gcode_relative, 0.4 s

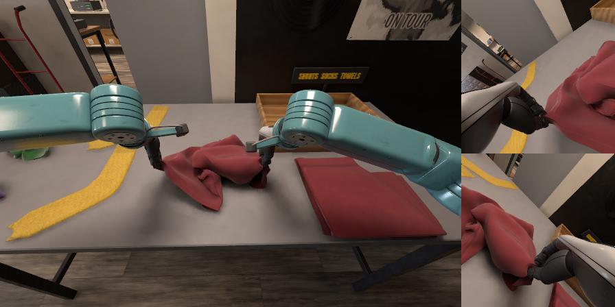R 534 -95 930, 0 0 -100, 100 9 0, 0, tips 19 42 124, 20 58 125, 5 48 125. L 523 195 942, 0 0 -100, -91 -41 0, 0, tips 16 -37 125, 22 -50 126, 5 -46 125. Base. Head 0 43. Camera 189 0 1277, 73 0 -68, 0 -100 0

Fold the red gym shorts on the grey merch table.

T1 G91 G1 X-6.1 Y-11.1 Z17.0
T2 G91 G1 X-2.1 Y7.7 Z7.3 A0.1 B0.0 C-8.0 S0.0
